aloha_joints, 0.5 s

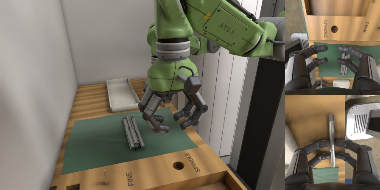R joints -28 -23 60 71 127 138 -20, 405 -29 -3, 0 0 -100, -100 8 0, 11, tips 18 -13 130, 18 14 131, -18 13 130, -18 -13 130. L joints 13 -17 78 54 114 155 -79, 478 291 92, 0 0 -100, 100 0 0, 22, tips 18 19 131, 18 -19 130, -18 -19 130, -18 19 130. Torso joints 692. Base. Camera 599 606 314, -18 -90 -40, -98 21 -5
[0.233, -0.292, 1.355, 0.947, 1.997, 2.700, -1.377, 0.18, 0.018, 0.019, 0.131, 0.018, -0.019, 0.130, -0.018, -0.019, 0.130, -0.018, 0.019, 0.130, -0.481, -0.402, 1.039, 1.246, 2.225, 2.405, -0.352, 0.08, 0.018, -0.013, 0.130, 0.018, 0.014, 0.131, -0.018, 0.013, 0.130, -0.018, -0.013, 0.130, 0.692, 0.000, 0.000, 0.000]

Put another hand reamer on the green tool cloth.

[0.233, -0.292, 1.356, 0.947, 1.996, 2.701, -1.377, 0.18, 0.018, 0.019, 0.131, 0.018, -0.020, 0.131, -0.018, -0.020, 0.131, -0.018, 0.020, 0.131, -0.481, -0.401, 1.035, 1.246, 2.227, 2.402, -0.350, 0.00, 0.018, -0.008, 0.128, 0.018, 0.004, 0.127, -0.018, 0.004, 0.127, -0.018, -0.004, 0.127, 0.692, 0.000, 0.000, 0.000]
